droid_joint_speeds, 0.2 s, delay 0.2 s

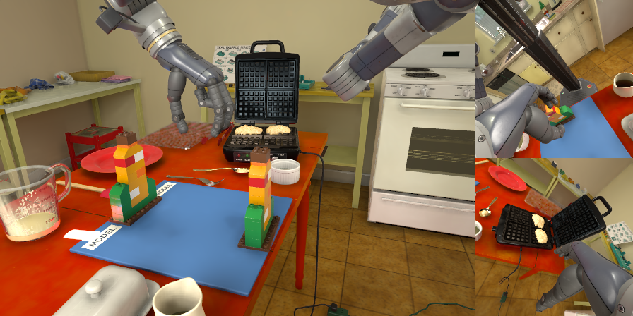R joints 15 53 61 97 -11 -113 -75, 398 -502 239, 0 0 -100, 100 -1 0, 96, tips 15 -12 123, 21 106 124, 4 106 125, -13 107 122, -28 104 102. L joints 41 104 -109 84 -42 93 56, 392 191 263, 0 0 -100, 93 38 0, 44, tips 15 -17 124, 23 -76 125, 6 -76 125, -10 -40 66, -21 -39 59. Torso joints 626. Base. Camera -2 584 414, 58 -73 -35, -79 -62 -2

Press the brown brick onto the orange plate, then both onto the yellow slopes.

done
